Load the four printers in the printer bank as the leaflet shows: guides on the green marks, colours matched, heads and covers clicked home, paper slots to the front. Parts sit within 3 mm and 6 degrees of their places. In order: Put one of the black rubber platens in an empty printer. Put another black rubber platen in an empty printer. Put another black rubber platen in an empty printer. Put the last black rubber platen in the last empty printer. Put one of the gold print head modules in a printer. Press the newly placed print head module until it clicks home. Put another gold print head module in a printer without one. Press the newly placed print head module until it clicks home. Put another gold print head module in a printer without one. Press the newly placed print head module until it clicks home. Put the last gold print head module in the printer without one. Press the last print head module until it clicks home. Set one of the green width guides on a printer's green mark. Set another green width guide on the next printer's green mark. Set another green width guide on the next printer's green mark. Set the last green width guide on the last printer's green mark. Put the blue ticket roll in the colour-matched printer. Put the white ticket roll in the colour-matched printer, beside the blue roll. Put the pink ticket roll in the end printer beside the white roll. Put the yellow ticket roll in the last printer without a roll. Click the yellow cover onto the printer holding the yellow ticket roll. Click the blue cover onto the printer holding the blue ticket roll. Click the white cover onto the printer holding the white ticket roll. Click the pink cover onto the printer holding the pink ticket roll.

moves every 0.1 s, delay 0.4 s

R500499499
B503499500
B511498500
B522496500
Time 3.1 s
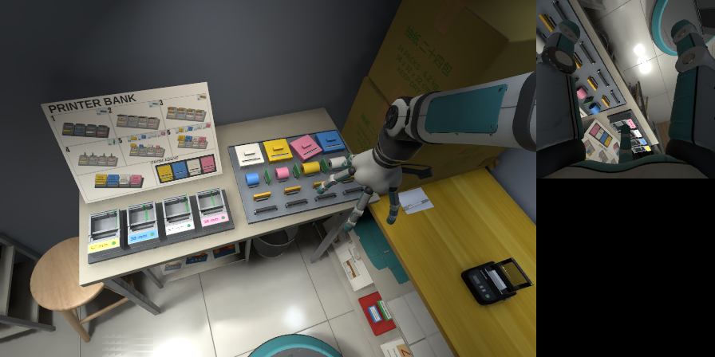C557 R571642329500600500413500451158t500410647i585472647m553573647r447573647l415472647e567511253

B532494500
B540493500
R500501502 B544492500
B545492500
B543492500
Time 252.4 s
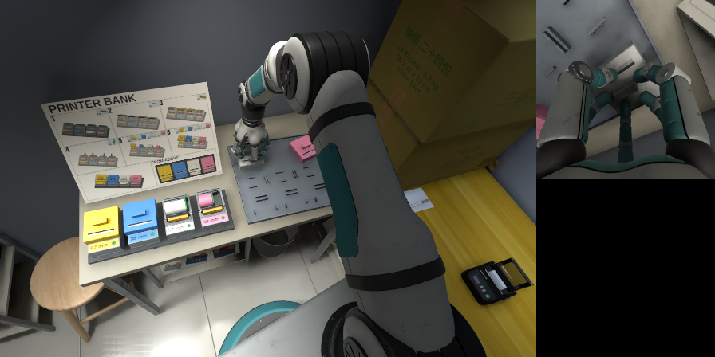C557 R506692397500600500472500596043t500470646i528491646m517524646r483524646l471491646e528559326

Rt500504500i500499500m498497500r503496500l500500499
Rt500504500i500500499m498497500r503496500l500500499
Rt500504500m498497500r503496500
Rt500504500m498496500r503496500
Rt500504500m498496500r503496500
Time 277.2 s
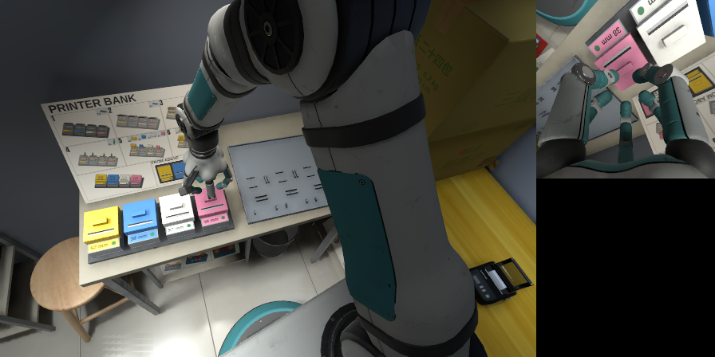C557 R479666345500600500470500595040t500472647i527491647m516523647r484523647l473491647e517524294

done
